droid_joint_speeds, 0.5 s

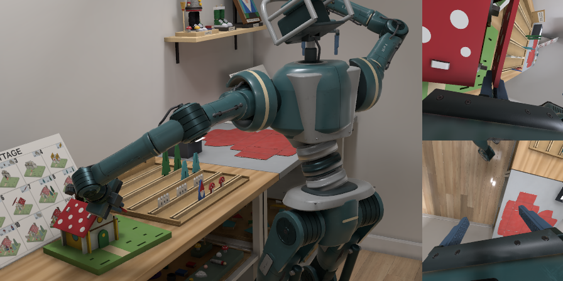R joints 149 59 -112 98 -57 115 -105, 361 -328 1257, 0 0 -100, 58 82 0, 110. L joints 84 123 -118 68 -24 85 -47, 123 618 921, 54 -58 -61, 23 -60 77, 5. Torso joints 407. Base. Camera -1316 1148 1510, 83 -49 -26, -51 -86 -3

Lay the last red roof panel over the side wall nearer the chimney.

[0.00, 0.00, 0.00, 0.00, 0.00, 0.00, 0.00, 0.00, 0.04, -0.03, -0.07, -0.07, 0.01, 0.02, -0.04, 1.00, 0.000, 0.000, 0.000, 0.000]
